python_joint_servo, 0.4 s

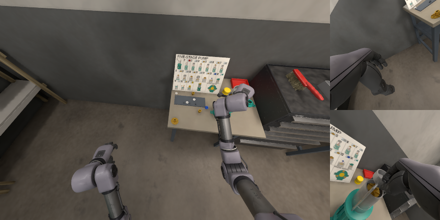R joints 20 16 103 -31 -79 42, 557 -485 1049, 25 -38 -89, 59 -67 45, 0, tips 15 42 124, 21 55 125, 5 54 126, -12 43 56, -28 40 51. L joints -15 -8 140 -7 -88 -9, 346 262 915, -1 6 -100, -100 2 1, 59, tips 15 -10 125, 24 -84 126, 5 -84 125, -14 -85 122, -36 -84 109. Torso joints 478. Base. Camera 225 -9 1574, 48 -7 -87, -14 -99 0
right.servo_j([0.344, 0.285, 1.791, -0.539, -1.376, 0.736])
right.gripper.move(0.000)
right.move_thumb(0.015, 0.042, 0.124)
right.move_index(0.021, 0.055, 0.125)
right.move_middle(0.005, 0.054, 0.126)
right.move_ring(-0.012, 0.043, 0.056)
right.move_little(-0.028, 0.040, 0.051)
left.servo_j([-0.261, -0.135, 2.443, -0.117, -1.542, -0.152])
left.gripper.move(0.059)
left.move_thumb(0.015, -0.010, 0.125)
left.move_index(0.024, -0.084, 0.126)
left.move_middle(0.005, -0.084, 0.125)
left.move_ring(-0.014, -0.085, 0.122)
left.move_little(-0.036, -0.084, 0.109)
torso.move(0.478)
base.move(0.000, 0.000, 0.000)

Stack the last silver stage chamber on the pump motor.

right.servo_j([0.334, 0.282, 1.782, -0.548, -1.359, 0.748])
right.move_thumb(0.020, 0.077, 0.105)
right.move_index(0.019, 0.033, 0.114)
right.move_middle(0.005, 0.032, 0.111)
right.move_little(-0.027, 0.039, 0.052)
left.gripper.move(0.060)
left.move_thumb(0.015, -0.009, 0.125)
